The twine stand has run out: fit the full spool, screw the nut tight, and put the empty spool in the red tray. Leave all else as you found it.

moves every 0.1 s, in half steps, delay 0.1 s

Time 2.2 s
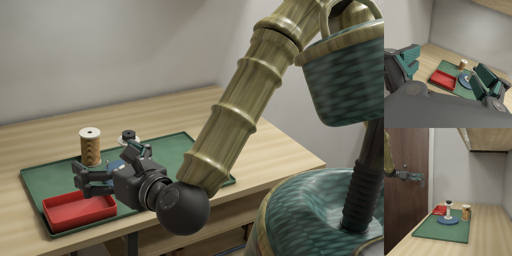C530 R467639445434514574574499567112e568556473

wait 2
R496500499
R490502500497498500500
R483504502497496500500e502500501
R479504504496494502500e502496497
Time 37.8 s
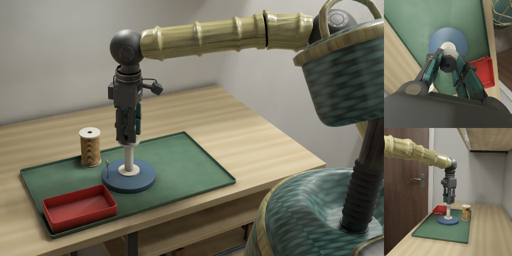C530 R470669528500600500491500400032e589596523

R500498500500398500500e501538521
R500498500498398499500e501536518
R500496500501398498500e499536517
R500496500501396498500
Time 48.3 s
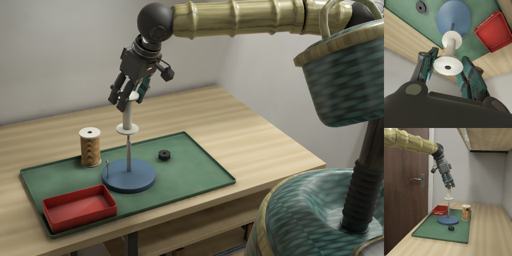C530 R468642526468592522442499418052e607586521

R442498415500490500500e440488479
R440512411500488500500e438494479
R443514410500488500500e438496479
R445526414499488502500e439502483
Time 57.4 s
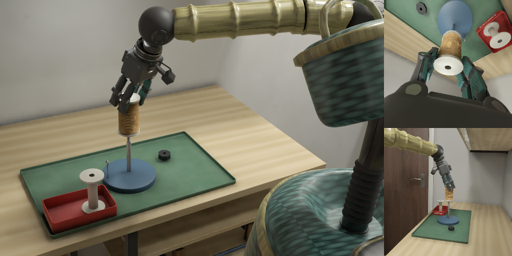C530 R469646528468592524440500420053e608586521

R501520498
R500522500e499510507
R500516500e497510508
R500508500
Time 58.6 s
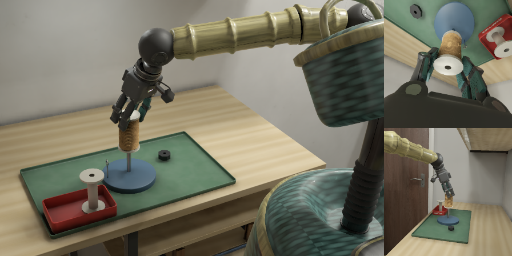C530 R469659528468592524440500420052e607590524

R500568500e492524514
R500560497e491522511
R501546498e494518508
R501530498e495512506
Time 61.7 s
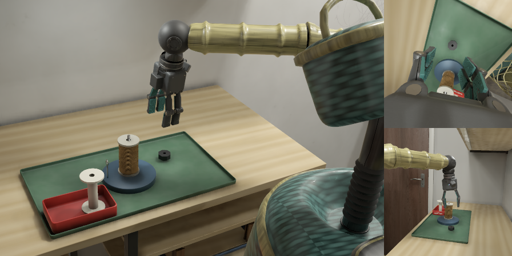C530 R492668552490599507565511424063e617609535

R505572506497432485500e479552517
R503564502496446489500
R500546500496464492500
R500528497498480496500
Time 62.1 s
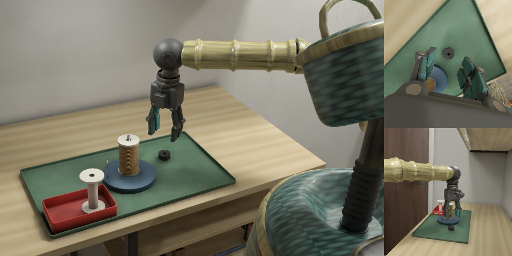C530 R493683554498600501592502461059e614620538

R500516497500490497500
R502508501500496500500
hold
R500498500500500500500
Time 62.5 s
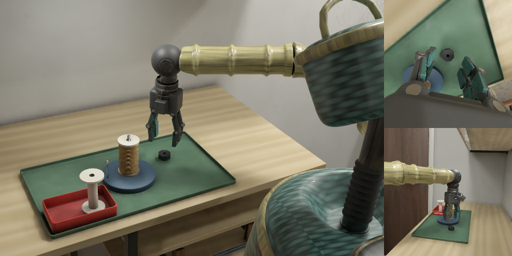C530 R493686554500600500595500468059e612622539

R498498499
hold
hold
R500518500500502500497
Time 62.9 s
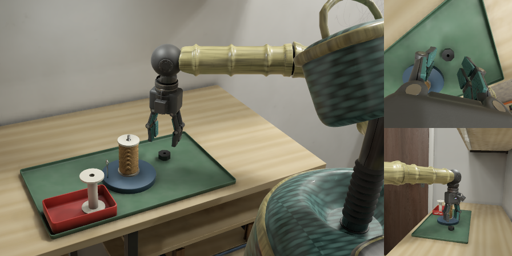C530 R493686554500600500595500468059e612622539

R498538499500502500496e498522506
R498550499e498532509
R498554499500502500500
R500542500
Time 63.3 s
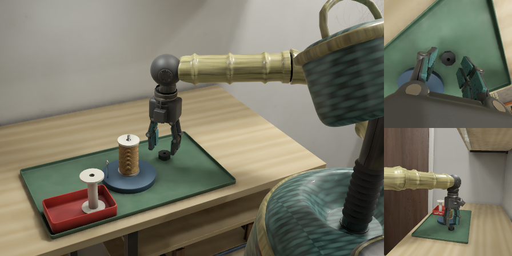C530 R493695554500600500594500467055e612626540

R501528498
R501516498
R500510500
hold
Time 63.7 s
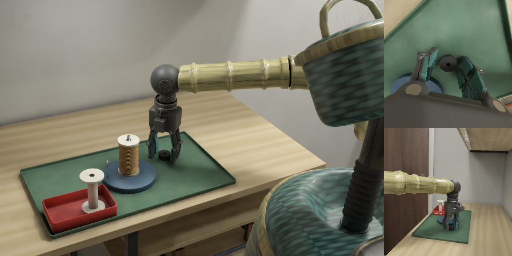C530 R493700554500600500594500466055e612628540

hold
R498500499500500500467
hold
R500500500
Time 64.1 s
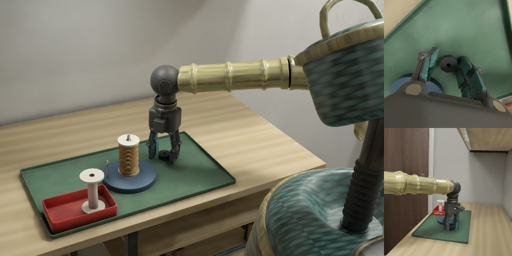C530 R492701554500600500594500466043e611629541

hold
hold
hold
R500478500e504492498
R500454500500496500500e502484497
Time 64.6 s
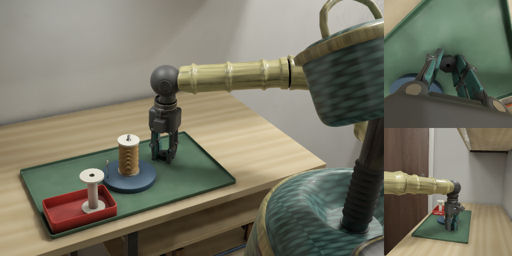C530 R493701554500600500594500466032e612629541

R498430499500480500500e502474494
R498416499500460500500e502468491
R498410499500444500500e502470491
R500412497500434500500e498476493
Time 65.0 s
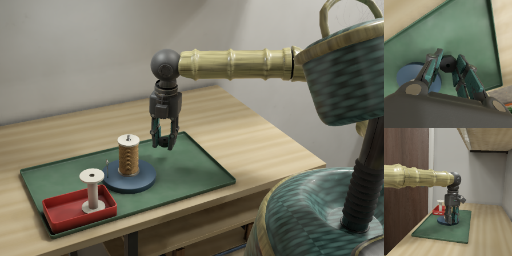C530 R492687554500600500598500482032e612623539

R495418494500428500500e493476492
R487426487500428500500e486478492
R478438476501428498500e475486493
R470448467501428498500e468490493
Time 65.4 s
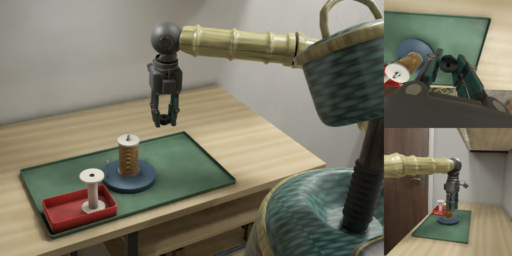C530 R491669552499600500594501534032e611618538

R462464458498430499500e459496494
R455476450498430499500e456500494
R448490442500428500500e449504494
R445498440500430500500e448508492
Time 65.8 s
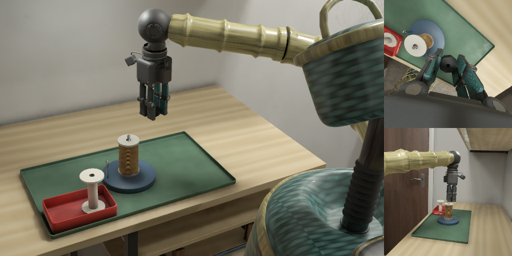C530 R483660543500600500563500578032e603617536

R447504441500438500500e448510492
R453510446500450500500e452512493
R468516463500466500500
R482518481499482502500
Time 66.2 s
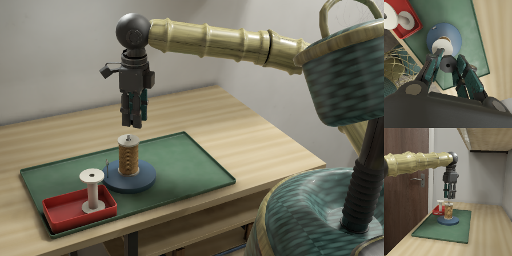C530 R472661531500600500520500598032e591619534

R493514492499492502500
R500510497
hold
R500502500
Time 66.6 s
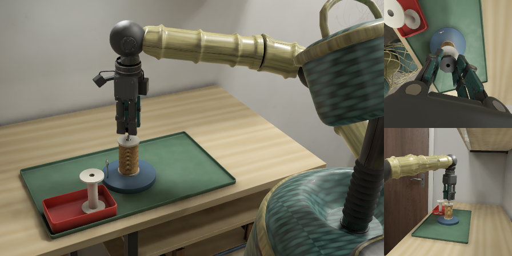C530 R470664528500600500511500599032e589621534

hold
hold
R498508499
R500516500
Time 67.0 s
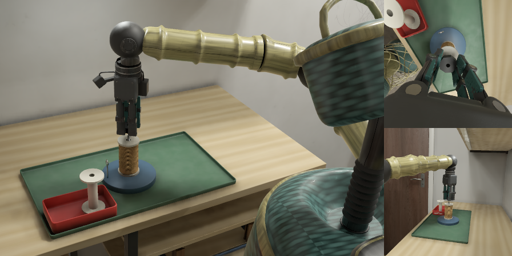C530 R470664528500600500511500599032e589621534

R500520500
R500518500
R500514500e499514504
R500510500
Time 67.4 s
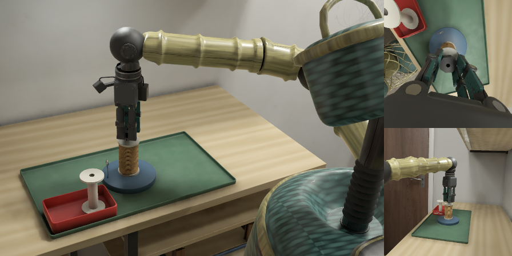C530 R470668528500600500511500599032e590622535

R500506500
hold
hold
R498502499500526500500
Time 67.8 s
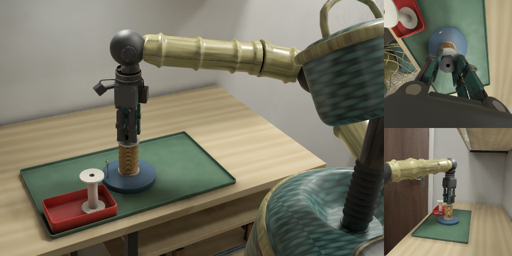C530 R470669528500600500511500599032e590624535

R498502499500556500500e501488496
R498502499500580500500
R500502500500596500500e502480494
R500502500500602500500
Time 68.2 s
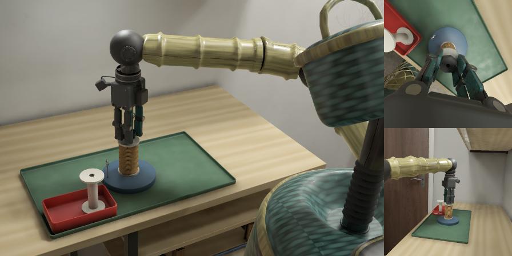C530 R470669528500600500555500583032e590621534

R500502500500604500500e503476492
R500502500502604501500
R500502500502604501500e502472491
R500502500500604500500
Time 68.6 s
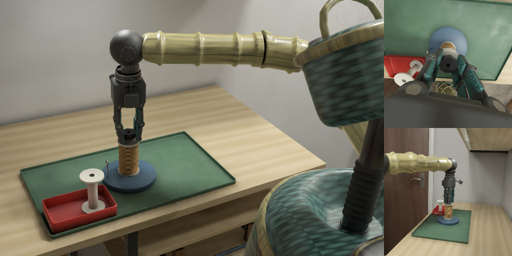C530 R470669528500600500598500519032e590615532

R500502500500604500500e500470487
R500502500502604501500e500470487
R500502500502604501500e498468486
R500502500502604501500e498464483
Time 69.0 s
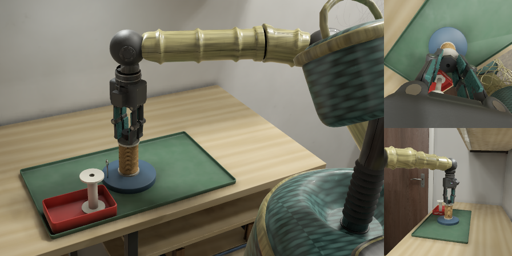C530 R470669528500600499583500444032e590608530

R500502500501604498500e496464482
R500502500501604498500
R501502498503604500500e497460478
R501502498503604500500
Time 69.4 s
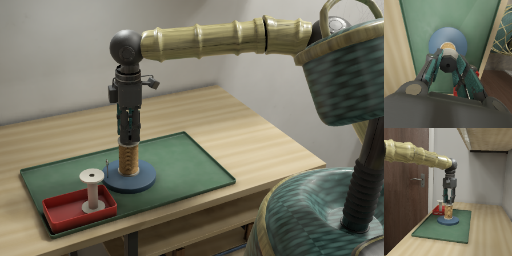C530 R469669528500600499517500402032e590600526

R501502498501604498500e492460474
R501502498501604498500
R501502498501604498500e490458470
R501502498501604498500
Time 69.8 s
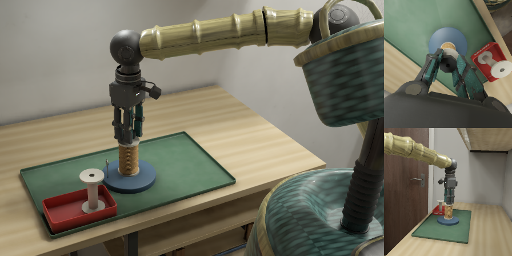C530 R469669528500600500442499419032e588591520

R501502498501602498500e486456466
R500502497501604498500
R500502497501604498500e482458461
R500502497501604498500
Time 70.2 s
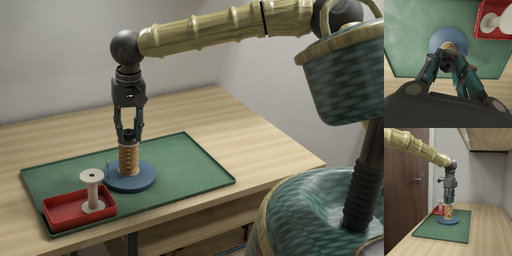C530 R469669528500600500401500485032e585582513

R500502497500604500500e478458453
R500502497501604498500
R500502497501604498500e472460448
R500502497500604500500
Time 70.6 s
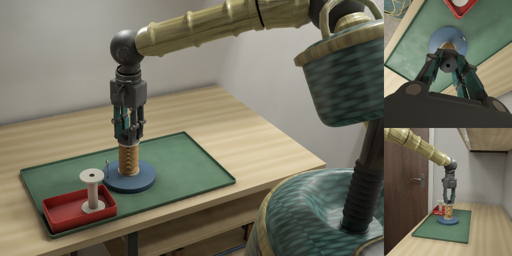C530 R469670528500600500420500560032e581573503

R500502497500602500500e467464444
R500502497501602498500
R498502499501600498500e463470441
R498502499501576498500
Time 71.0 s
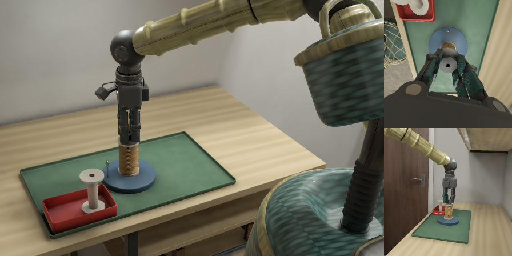C530 R469670528500600500486500599032e574565491

R498502499500550500518
R498502499500524500500
R500500500501506498500
hold
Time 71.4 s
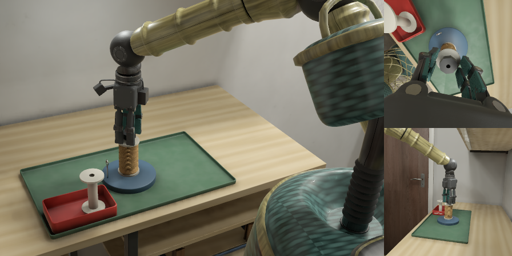C530 R469670527500600500518500598050e570562484

hold
R498500499500500500500
hold
hold
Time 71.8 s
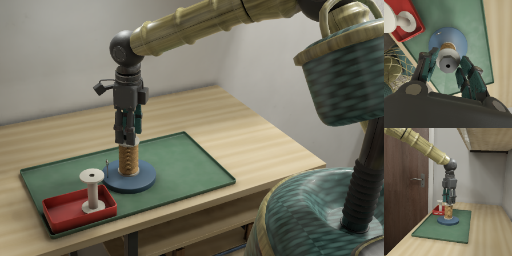C530 R469670527500600500518500598050e569561483

hold
R500500500500466500500e517510523
R500500500500432500500
R502500501500410500500e536526555
R501498498500398500500
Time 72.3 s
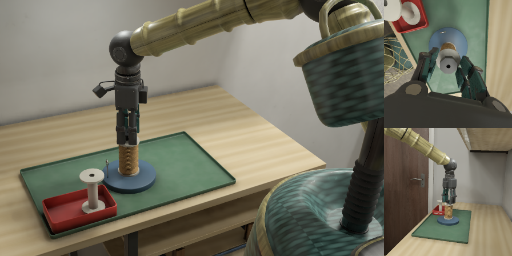C530 R469670528500600500493500600050e572564488

R500500500498394499500e535538563
R500500500498392499500
R499502502500392500500e529544558
R500500500500392500500
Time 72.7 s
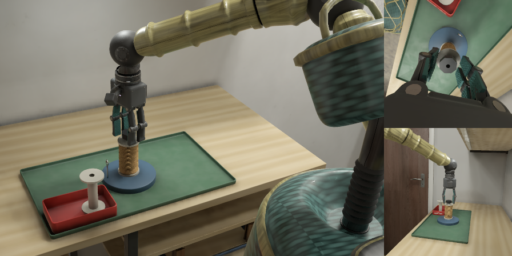C530 R469670528500600500423500564050e580571501

R500500500498392499500e524546551
R498500499498392499500
R500500500500392500500e518546542
R500500497500390500500
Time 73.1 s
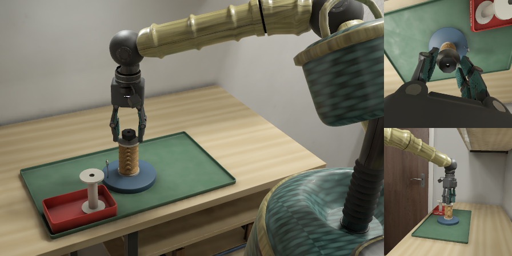C530 R469670528500600500401500486050e585581512

R501500498498392499500e513548538
R500500500498392499500
R499502502500392500500e510546533
R500500500500392500500
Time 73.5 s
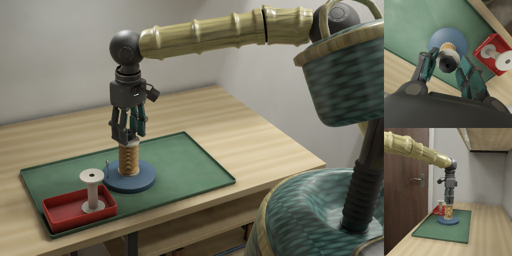C530 R470670528500600500444500417050e588591520

R500500500500394500500e506542525
R498500499500396500500e504542524
R498500499500396500500e503540522
R500498500500396500500
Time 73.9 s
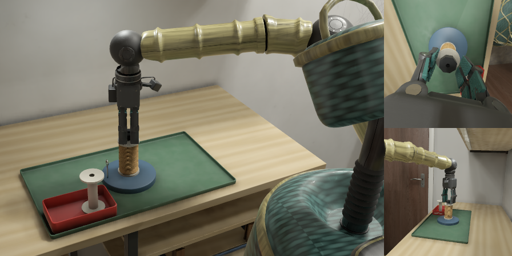C530 R470670528500600500522500402050e590600526

R501500498498396499500e501538518
R501500498498398499500
R500502500500398500500e501536516
R498500499500396500500
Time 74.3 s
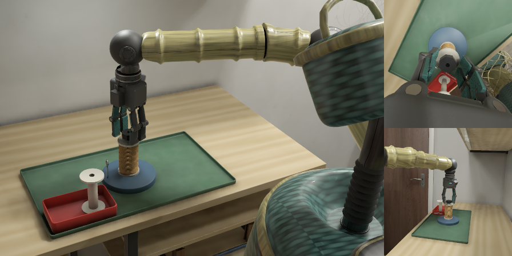C530 R470669528500600499585500447050e590608530

R500500500500396500500e499530512
R498500499500398500500e500534513
R500500500500398500500
R500500500500396500500e498528509
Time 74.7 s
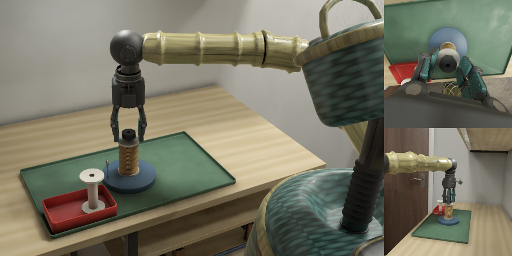C530 R470669528500600500597500523050e590615533

R498498499500396500500e495530509
R500502500500396500500e495528509
R500500500500406500500e498520506
R501500498500426500500e496518505
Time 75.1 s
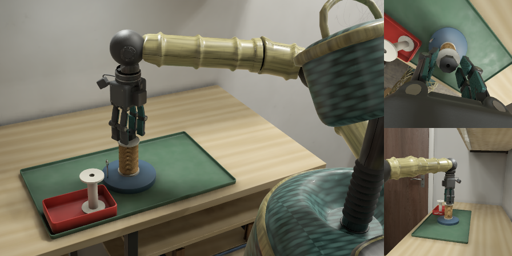C530 R470669528500600500552500586050e590621535

R500500500501450498500
R500500500501476498500
R500498497500494500500
hold
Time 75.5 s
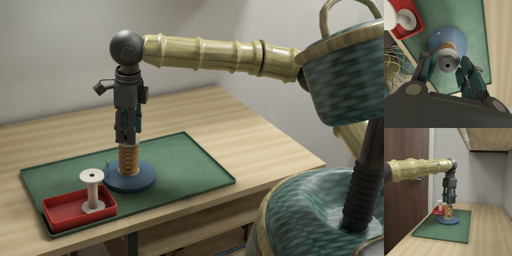C530 R470669528500600500514500599050e589623535

R500500500500500500472
hold
hold
hold
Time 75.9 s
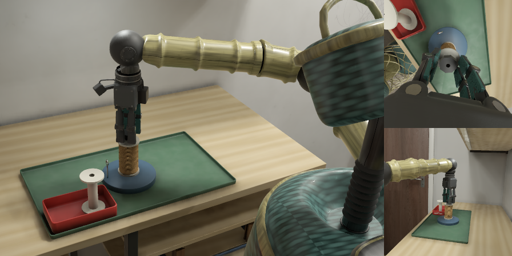C530 R470669528500600500514500599033e589623535

hold
hold
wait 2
R500500500500528500500e500500500
R500500500500556500500
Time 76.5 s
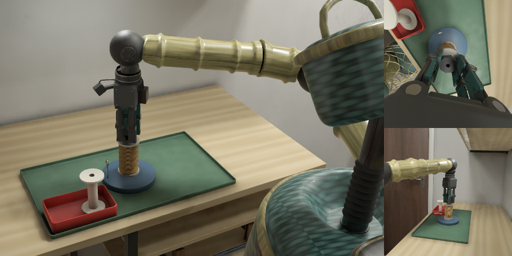C530 R470669528500600500516500599032e589623535

R500500500500580500500e501484496
R500502500500596500500
R500502500500602500500e503476492
R501502498502602501500e505478494
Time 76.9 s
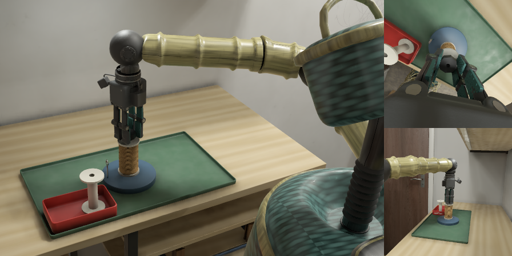C530 R470669528500600500572500569032e590620534

R501502498502604501500
R500502500500604500500e500470490
R500502500500604500500e500474490
R500502500502604501500e501470488
